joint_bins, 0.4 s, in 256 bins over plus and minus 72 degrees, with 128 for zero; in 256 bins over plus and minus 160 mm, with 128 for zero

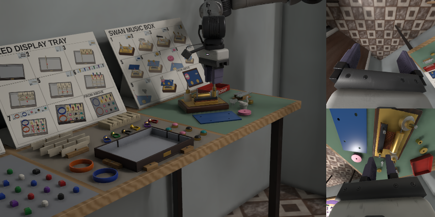R joints 44 80 -52 87 83 -83 53, 440 -601 106, 0 0 -100, -75 -66 0, 26. L joints 88 10 -83 91 88 -97 81, 497 -47 232, 0 0 -100, 0 -100 0, 94. Torso joints 368. Base. Camera 1999 -544 479, -95 -14 -29, -14 99 -3

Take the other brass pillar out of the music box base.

128 127 128 128 128 128 128 71 128 128 128 128 128 128 128 255 128 128 128 128
